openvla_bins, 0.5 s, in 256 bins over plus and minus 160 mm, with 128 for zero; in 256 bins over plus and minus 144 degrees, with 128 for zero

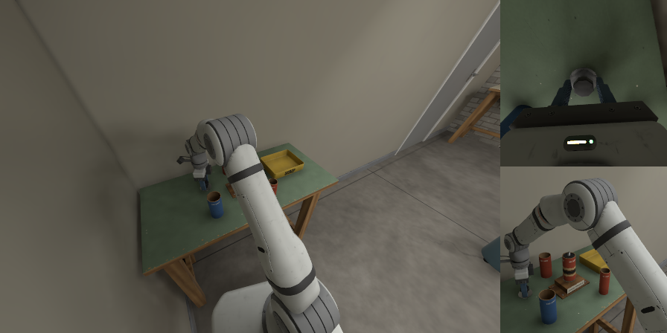R -226 87 834, -1 76 64, -1 -64 76, 48. Base. Camera 624, 0 -77 -64

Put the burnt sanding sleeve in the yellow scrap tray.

130 106 109 128 137 136 169 128 128 128
